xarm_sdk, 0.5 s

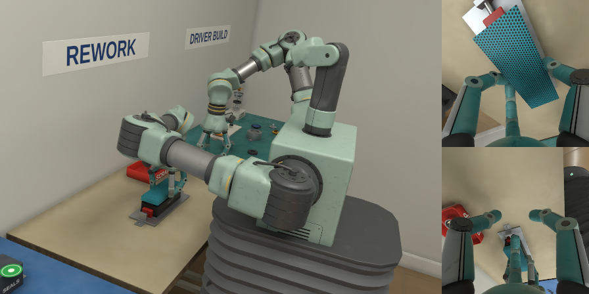R 373 -350 133, 0 0 -100, -59 81 0, 51, tips 0 -33 147, 29 16 147, -29 17 147. L 431 -144 59, 4 -1 -100, 99 -9 4, 42, tips 0 53 146, 8 -15 142, -7 -15 141. Base. Camera -19 985 689, 24 -90 -35, -94 -31 14
right.set_servo_cartesian([373.5, -350.5, 133.2, -179.8, -0.2, -143.6])
right.set_gripper_position(304)
right.move_thumb(0.0, -33.4, 146.7)
right.move_index(28.9, 16.5, 146.7)
right.move_middle(-29.2, 16.5, 146.8)
left.set_servo_cartesian([430.6, -144.2, 59.1, 177.6, 0.6, 84.6])
left.set_gripper_position(249)
left.move_thumb(0.0, 53.3, 146.2)
left.move_index(8.1, -14.9, 141.6)
left.move_middle(-6.9, -14.6, 140.9)
base.move(0.0, 0.0, 0.0)

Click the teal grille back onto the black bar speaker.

right.set_servo_cartesian([373.4, -350.2, 133.2, -179.8, -0.2, -143.6])
right.set_gripper_position(305)
right.move_index(28.1, 15.9, 146.5)
right.move_middle(-28.7, 16.1, 146.8)
left.set_servo_cartesian([430.9, -144.4, 54.3, 177.5, 0.3, 84.7])
left.set_gripper_position(258)
left.move_thumb(0.0, 55.5, 146.2)
left.move_index(9.9, -15.8, 141.8)
left.move_middle(-8.5, -15.6, 140.8)
base.move(0.0, -0.1, 0.0)
